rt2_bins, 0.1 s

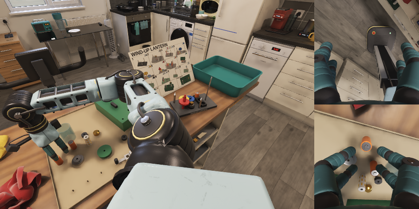R 470 -338 73, 0 0 -100, 86 -51 0, 35, tips 19 -26 131, 19 26 131, -19 25 131, -19 -26 131. L 329 228 281, 0 0 -100, 0 -100 0, 112, tips 19 66 131, 19 -66 131, -19 -66 131, -19 66 131. Base. Head -83 41. Camera 64 -84 565, 9 -75 -66, -99 -12 0

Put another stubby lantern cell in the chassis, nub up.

0 128 128 128 128 128 128 174 128 128 128 128 128 128 128 128 128 128 128 128 128 128 128 128 128 128 0 128 128 128 128 128 128 128 128 128 128 128 128 128 128 128 128 128
